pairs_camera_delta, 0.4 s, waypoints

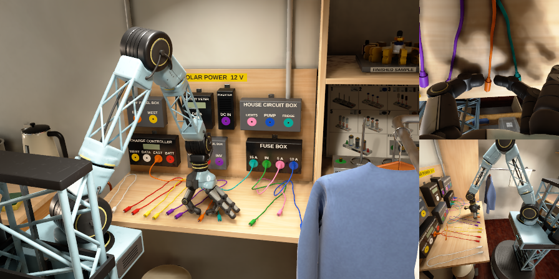R -24 286 1586, 6 98 19, 95 0 -32, 17, tips 0 -21 158, 30 125 157, 0 19 160, -30 125 157. Base. Camera 836, -5 -93 -35

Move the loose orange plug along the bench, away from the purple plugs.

position x=+1 y=+9 z=+3 rotation rx=+0.5 ry=+0.1 rz=-0.5 grip=-1 thumb thumb_x=+0 thumb_y=+1 thumb_z=+0 index index_x=+0 index_y=-1 index_z=+1 middle middle_x=+0 middle_y=-2 middle_z=+0 ring ring_x=+0 ring_y=+0 ring_z=+0
